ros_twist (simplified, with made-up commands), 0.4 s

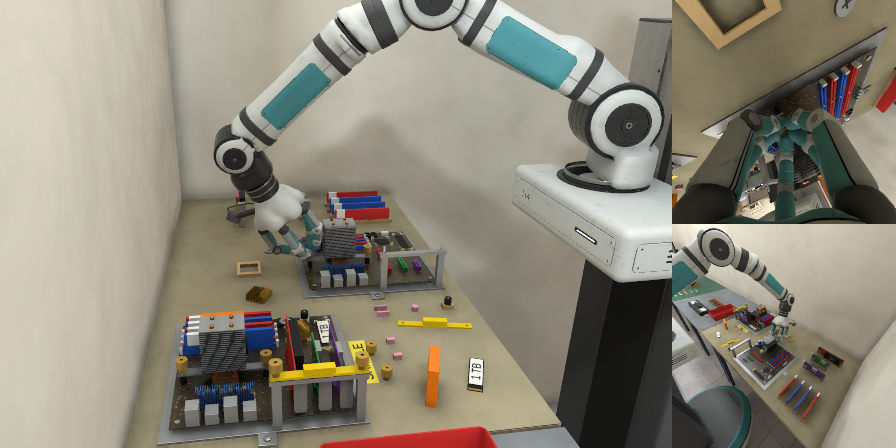R 537 -195 854, -51 -15 -85, -84 -13 53, 9, tips 0 -12 145, 13 -4 145, 9 10 143, -4 12 144, -12 -3 145. Base. Camera 681 845 1332, -18 -91 -38, -98 19 1

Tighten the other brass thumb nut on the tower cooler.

twist: {linear: {x: -0.001, y: 0.000, z: -0.002}, angular: {x: 0.00, y: 0.00, z: 0.00}}
gripper: {position: 0.026}
thumb: {thumb_x: 0.000, thumb_y: -0.026, thumb_z: 0.003}
index: {index_x: 0.014, index_y: -0.007, index_z: 0.004}
middle: {middle_x: 0.011, middle_y: 0.018, middle_z: 0.005}
ring: {ring_x: -0.017, ring_y: 0.017, ring_z: 0.004}
little: {little_x: -0.023, little_y: -0.009, little_z: 0.003}
cmd_vel: {linear: {x: 0.000, y: 0.000}, angular: {z: 0.000}}
